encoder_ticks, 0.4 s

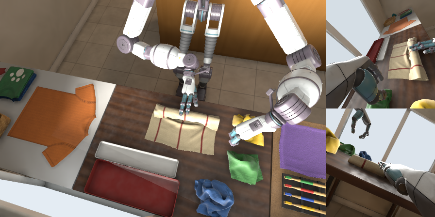R joints 49 29 -74 123 -38 -80 84, 556 54 750, 53 11 -84, 85 -7 52, 35, tips 73 128 91, 37 177 119, 6 190 125. L joints 67 46 -23 97 75 -83 -28, 752 313 943, 0 1 -100, -58 81 1, 30, tips 22 -33 153, 30 -84 155, 6 -83 155. Torso joints 435. Base. Camera 1101 118 1812, -42 -17 -89, -26 96 -7
2604,2379,1206,3444,1615,1134,3008,35,73,128,91,37,177,119,6,190,125,2808,2574,1789,3150,2904,1101,1724,30,22,-33,153,30,-84,155,6,-83,155,435,0,0,2048

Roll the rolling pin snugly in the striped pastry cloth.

2597,2380,1204,3450,1610,1130,3007,34,72,129,91,37,178,119,6,189,125,2808,2574,1789,3150,2904,1101,1724,30,21,-32,153,30,-83,154,6,-83,155,435,0,0,2048
